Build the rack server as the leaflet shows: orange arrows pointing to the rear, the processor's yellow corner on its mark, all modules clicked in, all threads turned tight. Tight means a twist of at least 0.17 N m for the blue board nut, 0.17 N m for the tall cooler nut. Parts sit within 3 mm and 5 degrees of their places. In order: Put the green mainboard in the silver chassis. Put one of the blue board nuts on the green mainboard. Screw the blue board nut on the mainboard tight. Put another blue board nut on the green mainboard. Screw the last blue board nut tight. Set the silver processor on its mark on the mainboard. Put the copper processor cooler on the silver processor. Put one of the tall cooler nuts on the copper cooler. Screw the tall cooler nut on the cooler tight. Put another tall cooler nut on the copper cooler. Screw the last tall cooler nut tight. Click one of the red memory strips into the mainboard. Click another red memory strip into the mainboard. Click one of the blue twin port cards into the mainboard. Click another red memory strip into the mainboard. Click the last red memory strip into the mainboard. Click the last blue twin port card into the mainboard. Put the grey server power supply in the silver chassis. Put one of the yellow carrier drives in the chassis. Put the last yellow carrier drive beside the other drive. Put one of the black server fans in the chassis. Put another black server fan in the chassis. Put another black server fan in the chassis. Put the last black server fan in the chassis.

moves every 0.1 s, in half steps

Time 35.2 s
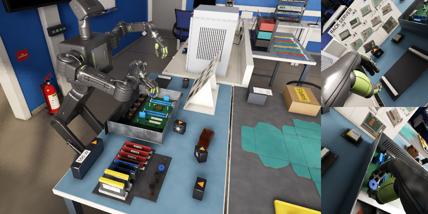C534 R492678549500600500591500458016t514530624i523561625m507560625r490543556l478542551e458633483 L505641627501600499416501554023t515472624i524434626m506434625r490460566l479460559e426609685

R497500499498572501500e519480567
R497500499500562500500e515474554
R497500499500546500500e513466542
R497500499500530500500e510472531
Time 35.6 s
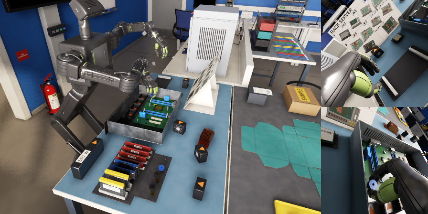C534 R492679549500600499563499422016t514530624i523561625m507560625r490543556l478542551e462628494 L505641627501600499416501554023t515472624i524434626m506434625r490460566l479460559e426609685

R497500499500514500500
hold
hold
Rt501509498i499496499m500496499
Rt499500500i500499500m500499500
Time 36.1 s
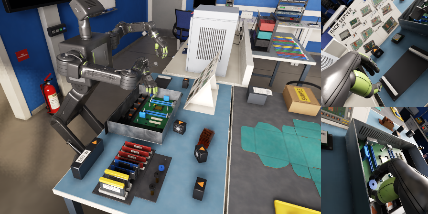C534 R491679549500600499558499418018t514528624i523562625m507560626r490543556l478542551e462626495 L505641627501600499416501554023t515472624i524434626m506434625r490460566l479460559e426609685

Rt500498500i500502500m500502500
Rt500496500i500504500m500504500
Rt500490500i500511500m500514500r500499502l500499501
Rt501489500i500512500m500517500r500500504l500500503
Rt501494500i500508500m499517500r500499504l500499504
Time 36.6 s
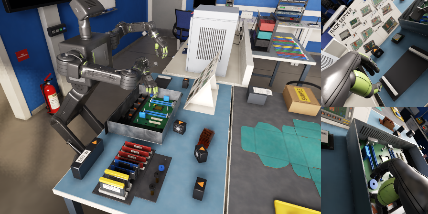C534 R491679549500600499558499419038t514519624i523573625m507570624r490542559l478541553e462626496 L505641627501600499416501554023t515472624i524434626m506434625r490460566l479460559e426609685

Rt501499500m499515500
Rm499505500r500497504l501498505
Rm500497500r500498504l501498503
R497498499500492500500m501494501l501499503
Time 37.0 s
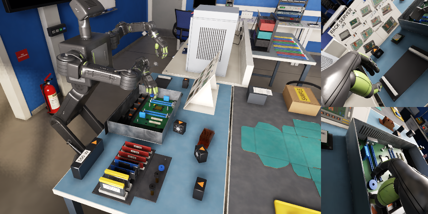C534 R491679549500600499559499419042t515519624i523574625m506578625r490540564l479539558e462626495 L505641627501600499416501554023t515472624i524434626m506434625r490460566l479460559e426609685

R499496496500478500500r500500502l500500502
R501496489500456500500m500497500r500500502e501472462
R502496485500428500500e494476433
R501494483500422500500
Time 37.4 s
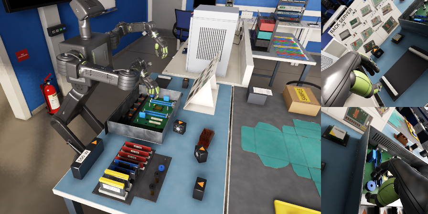C534 R492679547500600499586499449040t515519624i523574625m506574625r490540566l478539560e462622486 L505641627501600499416501554023t515472624i524434626m506434625r490460566l479460559e426609685

R500496485502436499500
R500496492502460499500
hold
hold
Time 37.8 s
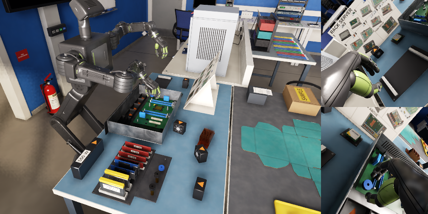C534 R492678545501600499596499472040t515519624i523574625m506574625r490540566l478539560e459620477 L505641627501600499416501554023t515472624i524434626m506434625r490460566l479460559e426609685

R497498499500500500500
hold
hold
hold
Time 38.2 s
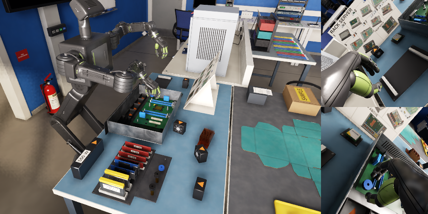C534 R492678545500600499596499472040t515519624i523574625m506574625r490540566l478539560e459620476 L505641627501600499416501554023t515472624i524434626m506434625r490460566l479460559e426609685

R503498497
R510496499
R513496507
R512498517502500499500
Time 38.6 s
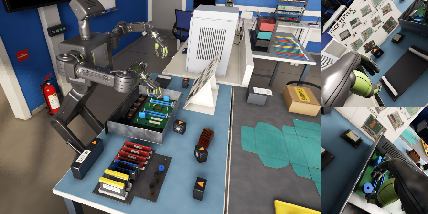C534 R494678546500600499596500472042t513517624i523574625m506574625r490540566l478539560e460620477 L505641627501600499416501554023t515472624i524434626m506434625r490460566l479460559e426609685

R511498522
R513498521
R517498516t505506500
R521498506t505509500
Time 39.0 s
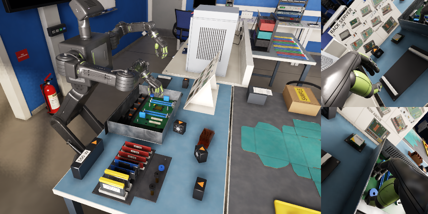C534 R497678550500600500596500472047t515513625i523574625m506574625r490540566l478539560e461621481 L505641627501600499416501554023t515472624i524434626m506434625r490460566l479460559e426609685

R520498492t504510499
R517498480t501511499
R508498470t499511499e497488482
R502498466t495509499e495488476
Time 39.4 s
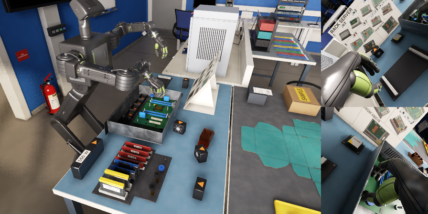C534 R500678548501600501596500472036t525522624i523574625m506572625r490540566l478539560e460620480 L505641628501600499416501554023t515472624i524434626m506434625r490460566l479460559e426609685

R500494460t491506499m500503501
R498492459t488501499
R483492472t488495500m500505501
R469490489t496494501m500501500
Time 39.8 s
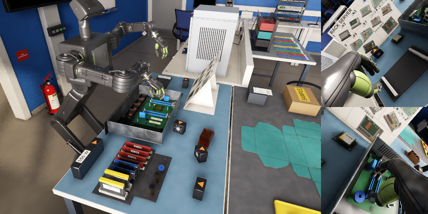C534 R498677541501600500596500471034t513525623i523574625m506575626r490540566l478539560e459618474 L505641626501600499416501554023t515472624i524434626m506434625r490460566l479460559e426609685

R465500509t500494501
R472510525t502495501m500499500
R490510528
R505502524
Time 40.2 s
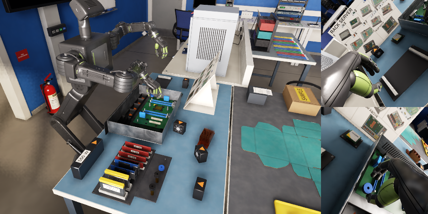C534 R494678546501600500596499472042t513518624i523574625m506574625r490540566l478539560e459620477 L505641627501600499416501554023t515472624i524434626m506434625r490460566l479460559e426609685

R511498522t502500500
R515498521t504503500
R519498513t505505500
R520498504t506508500
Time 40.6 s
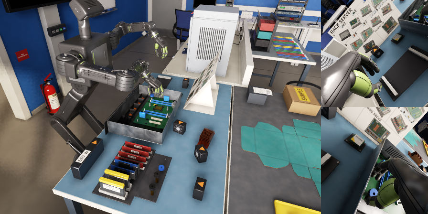C534 R497678550500600500596500472047t515513625i523574625m506574625r490540566l478539560e461621481 L505641627501600499416501554023t515472624i524434626m506434625r490460566l479460559e426609685

R520498492t504510500
R515498481t501511499
R508498470t499510499e496488480
R502498466t495509499e495488476
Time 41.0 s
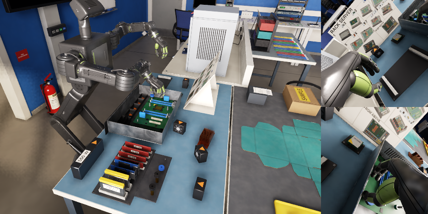C534 R500678548501600501596500472038t525520624i523574625m506572625r490540566l478539560e460620480 L505641628501600499416501554023t515472624i524434626m506434625r490460566l479460559e426609685

R503494461t491507499
R500492458m500504500
R484490467t486496500m500506501
R468490485t494494500m500501500
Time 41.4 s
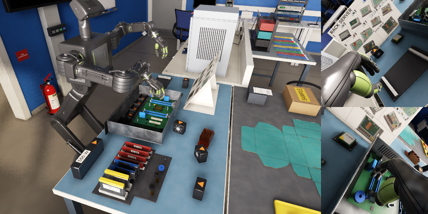C534 R498677542501600500596499471034t514526623i523574625m506575625r490540566l478539560e459618474 L505641626501600499416501554023t515472624i524434626m506434625r490460566l479460559e426609685

R465500509t499494501
R475510527t502495501
R491510530
R505502524
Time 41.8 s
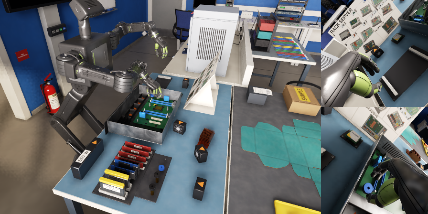C534 R494678547500600500596500472041t513518624i523574625m506575625r490540566l478539560e460620477 L505641627501600499416501554023t515472624i524434626m506434625r490460566l479460559e426609685

R513498521
R514498519t504503500
R518498511
R520498504t505508500
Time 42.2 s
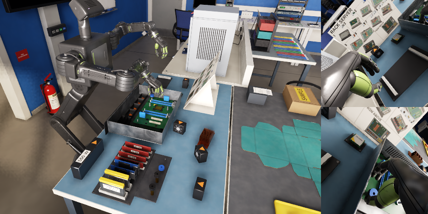C534 R497678550500600500596500472046t515513625i523574625m506575625r490540566l478539560e461621481 L505641627501600499416501554023t515472624i524434626m506434625r490460566l479460559e426609685

R520498492t503509499
R517498480t501510499
R509498470t499510499e496488480
R502496466t495510499e495486476
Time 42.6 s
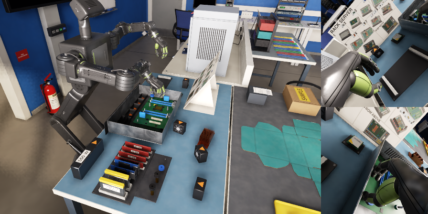C534 R500678549501600501596500472039t525519624i523574625m506572625r490540566l478539560e460620480 L505641628501600499416501554023t515472624i524434626m506434625r490460566l479460559e426609685

R502494460t491508499e493494477
R500492458e492494473
R483490465t486498500m500506501
R468490485t493494500m500502500
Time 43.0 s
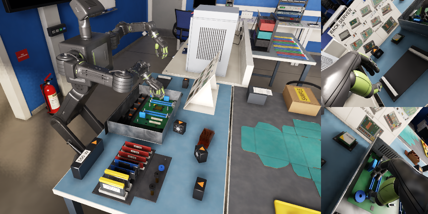C534 R498677542501600500596499471033t514526623i523574625m506575625r490540566l478539560e459618474 L505641626501600499416501554023t515472624i524434626m506434625r490460566l479460559e426609685

R467500508t499494501
R474510525t501494501m500499500
R491510530
R506502525
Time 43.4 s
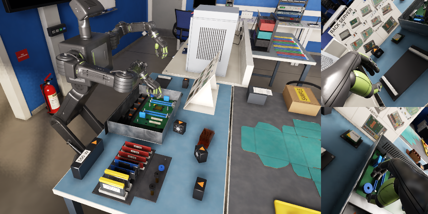C534 R494678547500600500596500472042t513518624i523574625m506574625r490540566l478539560e459620477 L505641627501600499416501554023t515472624i524434626m506434625r490460566l479460559e425609685

R511498522t503500500
R514498517t504503500
R518498511t505505500
R520498504t504508500
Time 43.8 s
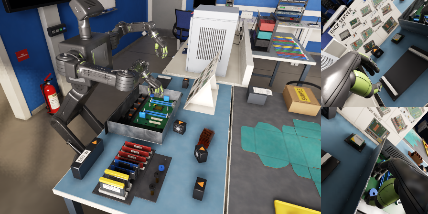C534 R497678550500600500596500472046t515513625i523574625m506574625r490540566l478539560e461621481 L505641627501600499416501554023t515472624i524434626m506434625r490460566l479460559e426609685

R520498492t503510499
R515498481t501510499
R508498472t499510499
R502496466t495509499e495488478
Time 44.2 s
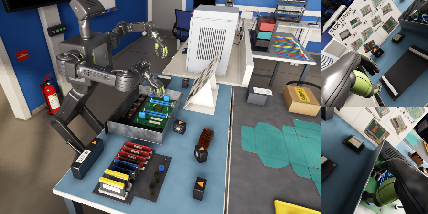C534 R500678549501600501596500472039t525519624i523574625m506573625r490540566l478539560e460620480 L505641628501600499416501554023t515472624i524434626m506434625r490460566l479460559e426609685

R502494460t491508499
R500492458t488504499
R483490465t486497500m500506501
R468490485t492494500m500502500
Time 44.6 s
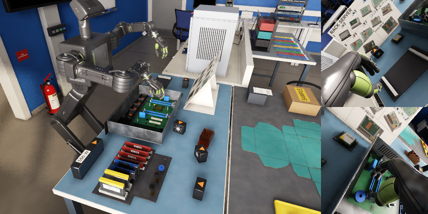C534 R498677542501600500596499471034t514525623i523574625m506575625r490540566l478539560e459618474 L505641626501600499416501554023t515472624i524434626m506434625r490460566l479460559e426609685

R467500508t499494501
R474510525t501495501m500499500
R491510530
R506502525
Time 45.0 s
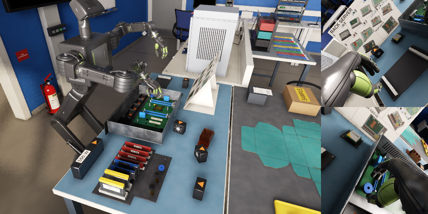C534 R494678547500600500596500472041t513518624i523574625m506574625r490540566l478539560e460620477 L505641627501600499416501554023t515472624i524434626m506434625r490460566l479460559e426609685

R512498519t502500500
R514498517t504503500
R518498511t505506500
R520498504t505508500
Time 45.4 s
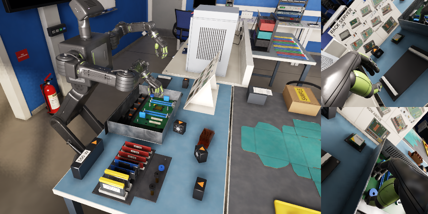C534 R497678550500600500596500472046t515513625i523574625m506574625r490540566l478539560e461621481 L505641627501600499416501554023t515472624i524434626m506434625r490460566l479460559e426609685

R520498492t504510500
R516498483t501511499
R508498472t499510499e497488482
R502496466t495509499e495488476
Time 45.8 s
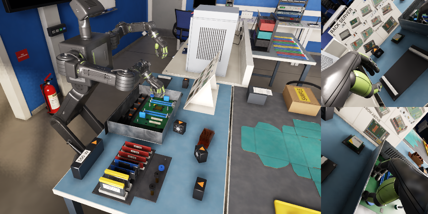C534 R500678549501600501596500472037t525521624i523574625m506572625r490540566l478539560e460620480 L505641628501600499416501554023t515472624i524434626m506434625r490460566l479460559e426609685

R502494460t492506499
R500490458m500503500
R483482465498500501500t486496500m500506501
R470476484t493494500m500502500
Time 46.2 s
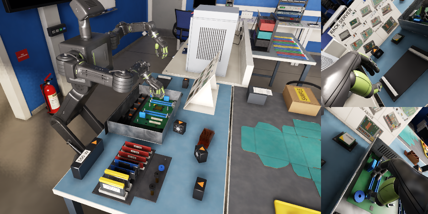C534 R498676542501600500596499471034t514525623i523574625m506575625r490540566l478539560e459618474 L505641626501600499416501554023t515472624i524434626m506434625r490460566l479460559e426609685

R475482495t498494501
R490492501t501495501m500499500
Rt502497501
hold
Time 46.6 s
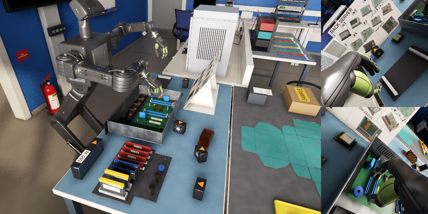C534 R496674542501600500596499471039t514520624i523574625m506574625r490540566l478539560e458617473 L505641627501600499416501554023t515472624i524434626m506434625r490460566l479460559e426609685

R496500499
R488514510
R482526524
R492520528
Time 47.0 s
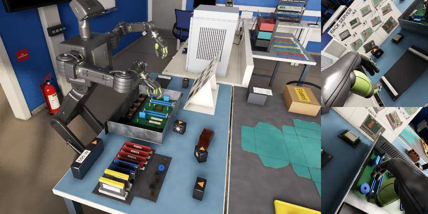C534 R494678545500600500596500472040t513519625i523574625m506574625r490540566l478539560e459619476 L505641627501600499416501554023t515472624i524434626m506434625r490460566l479460559e426609685

R504506526t501500500
R511500522
R514498519t504503500
R518496511t505506499
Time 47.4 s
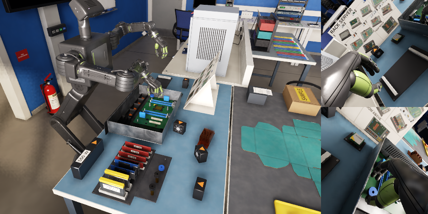C534 R496679550500600500596500472046t514513625i523574625m506574625r490540566l478539560e461621481 L505641627501600499416501554023t515472624i524434626m506434625r490460566l479460559e426609685

R522496504t505508499
R520498492t503509499e501494502
R515498481t500509499e498488488
R508498470t498508499e496492480
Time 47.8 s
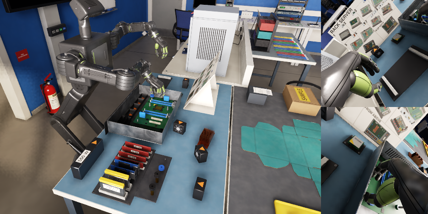C534 R500678549501600500596500472039t522519624i523574625m507572625r490540566l478539560e461620481 L505641627501600499416501554023t515472624i524434626m506434625r490460566l479460559e426608685

R500498466t495507499
R501494462t491505500m500503501
R500492458m500504501
R484490463t486497501m500507501
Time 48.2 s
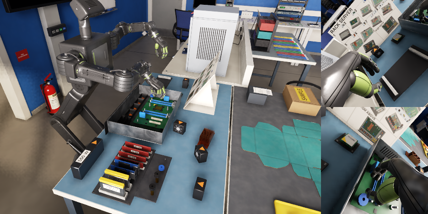C534 R500677543501600500596499471032t517526624i523574625m507574626r490540566l478539560e459619476 L505641627501600499416501554023t515472624i524434626m506434625r490460566l479460559e426609685

R467490483t491494500m500502500
R467500508t499494500
R475510527m500499500
R491510530t503497501
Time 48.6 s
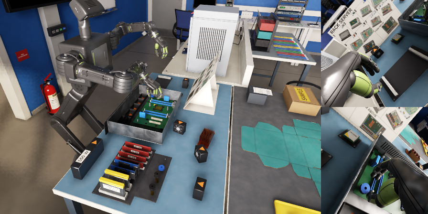C534 R494678545501600500596499471039t513520624i523574625m507575625r490540566l478539560e459620476 L505641627501600499416501554023t515472624i524434626m506434625r490460566l479460559e426609685

R505502524
R511498522t504501500
R512498519
R518498511t505506500
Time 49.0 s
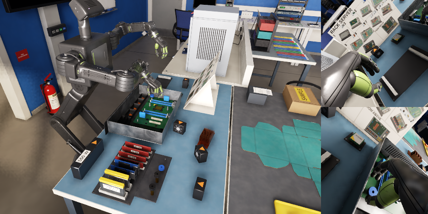C534 R496679550500600500596500472045t514514624i523574625m507575625r490540566l478539560e461621481 L505641627501600499416501554023t515472624i524434626m506434625r490460566l479460559e426609685

R522498504t505507500e504494511
R520498492t503509500e501492502
R515496481t501509499
R508498470t498507499
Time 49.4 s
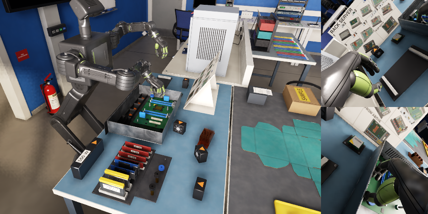C534 R500678549500600500596500472037t521521625i523574625m507572625r490540566l478539560e461620481 L505641627501600499416501554023t515472624i524434626m506434625r490460566l479460559e425608685

R500498466t496504499
R501496462t492503499
R500492458m499504501
R486490462t484498500m499506501
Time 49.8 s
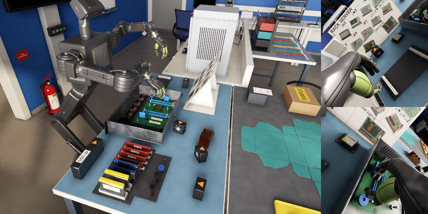C534 R500677543501600500596499471032t519527623i523574625m506574626r490540566l478539560e459619476 L505641627501600499416501554023t515472624i524434626m506434625r490460566l479460559e425608685

R467490481t486493501m500503500
R466498506t496494501m500500499
R475510527t501496501m500499500
R491510532t504498501m500499500e511502528
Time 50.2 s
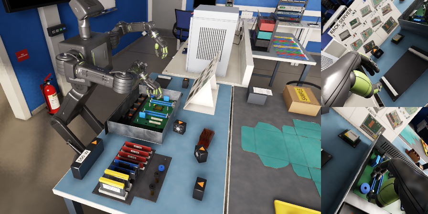C534 R494678545501600500596499471039t513520624i523574625m506575625r490540566l478539560e459620476 L505641627501600499416501554023t515472624i524434626m506434625r490460566l479460559e425608685

R506502525t503499500
R512498519
R514496517t504503500
R518496511t505506500
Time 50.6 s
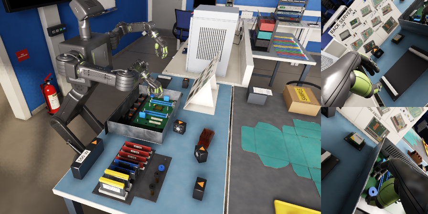C534 R496679550500600500596500472046t513514625i523574625m506575625r490540566l478539560e461620481 L505640627501600499416501554023t515472624i524434626m506434625r490460566l479460559e426609685

R522496504t505508500
R520498492t504509499
R515498481t501510499
R508498472t499509499
